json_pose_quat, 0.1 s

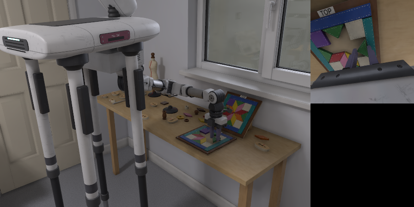R 513 -315 41, 0 0 -100, -19 -98 0, 29. Base. Camera -643 -947 741, 69 62 -36, 66 -75 -4
{"arm": {"position": [0.513, -0.315, 0.041], "rotation": [0.002, 0.996, -0.093, 0.001], "gripper": 0.029}, "base": [0.000, 0.000, 0.000]}

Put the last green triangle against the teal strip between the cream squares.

{"arm": {"position": [0.512, -0.315, 0.033], "rotation": [0.002, 0.996, -0.094, 0.001], "gripper": 0.027}}
